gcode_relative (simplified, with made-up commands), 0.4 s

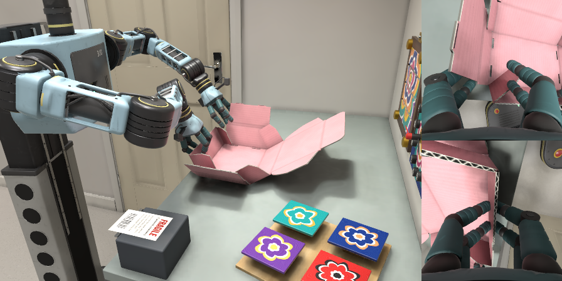R 381 104 52, 33 13 -93, -93 20 -30, 0, tips 19 -7 129, 19 6 129, -19 6 129, -19 -7 129. L 456 272 98, 58 -26 -77, -16 -96 21, 49, tips 19 30 131, 19 -35 132, -19 -35 132, -19 34 131. Base. Camera 550 -852 517, -13 91 -40, 99 12 -5

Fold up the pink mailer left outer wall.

T2 G91 G1 X-31.0 Y26.2 Z-11.7 A1.3 B9.9 C4.7 S44.7
T2 M100 (middle) 0.0 4.9 -0.8
T2 M100 (ring) 0.0 -3.2 -0.6
